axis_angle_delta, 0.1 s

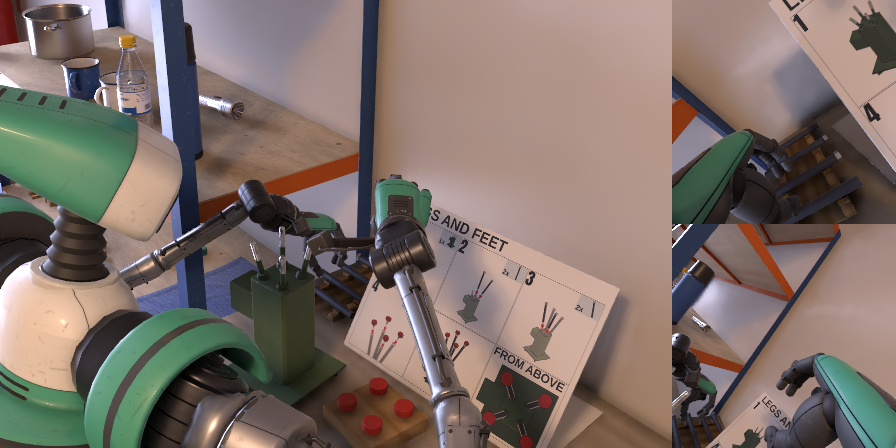R 531 -124 344, 53 47 -70, 58 41 71, 44, tips 15 17 124, 24 76 125, 6 76 125, -10 40 67, -21 39 60. L 685 124 95, 18 -10 -98, -97 15 -19, 28, tips 15 -25 124, 24 -68 125, 6 -68 126, -10 -40 66, -21 -39 60. Base. Camera -284 -741 897, 66 58 -48, 66 -75 1

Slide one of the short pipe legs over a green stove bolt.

right position: 0.0 0.0 0.0; gripper: 4.4; thumb: 0.0 0.0 0.0; index: 0.0 0.0 0.0; middle: 0.0 0.0 0.0; ring: 0.0 0.1 0.0; little: 0.1 0.0 0.0
left position: -0.2 0.1 -2.9; rotation: 0.69 0.70 -0.16 3.2; gripper: 2.8; thumb: 0.0 0.0 0.0; index: 0.1 0.0 0.0; middle: 0.0 0.0 0.0; ring: 0.0 0.0 0.0; little: 0.0 0.0 0.0
base: 0.0 0.0 0.0
